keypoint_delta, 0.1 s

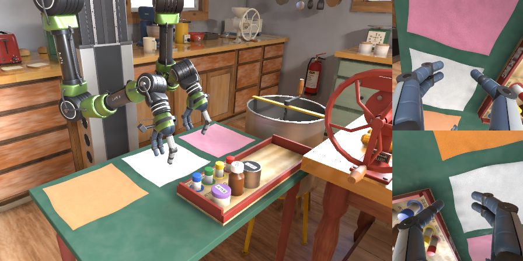R -97 480 860, 0 100 0, -59 0 81, 52, tips 0 -35 146, 12 34 147, -12 34 147. L 11 476 1075, 0 100 1, 80 0 -60, 50, tips 0 33 145, 12 -34 146, -12 -34 146. Base. Camera 582, 1 41 91, 100 -2 0

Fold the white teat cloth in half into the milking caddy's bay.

R467512529506499499495499502t500500500i500500500m500500500 L476520493500499492500499506t500502501i500499501m500499501 B500500500
